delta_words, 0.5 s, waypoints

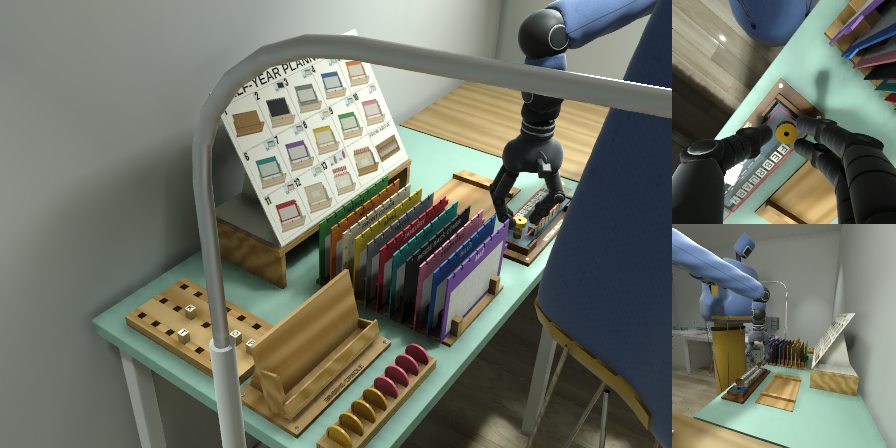R 367 778 1192, -1 100 -1, -100 -1 2, 26, tips 0 -26 176, 15 24 178, -15 23 178. Base. Camera 856, 0 56 83, 100 0 0

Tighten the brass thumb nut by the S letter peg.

R left 1 away 1 ccw 54 close 1t500500500i500500500m500499500 B500500500
